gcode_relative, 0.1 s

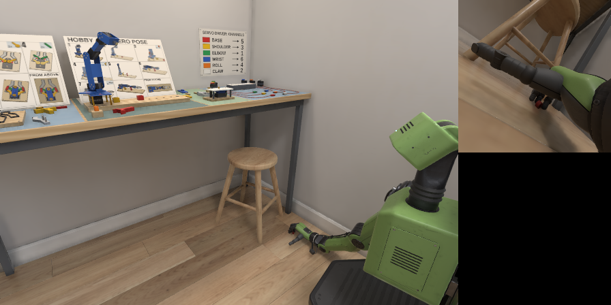R 577 -407 8, 73 -11 -68, 67 -11 74, 19, tips 123 19 41, 20 52 123, 4 53 123, -11 44 113. Base. Camera 56 715 990, 63 -69 -37, -74 -67 0

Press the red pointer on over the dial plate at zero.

G91 G1 X0.0 Y0.0 Z0.0 A0.0 B0.0 C0.0 S28.6
M100 (index) 0.0 3.3 0.5
M100 (middle) -0.1 2.6 -0.2
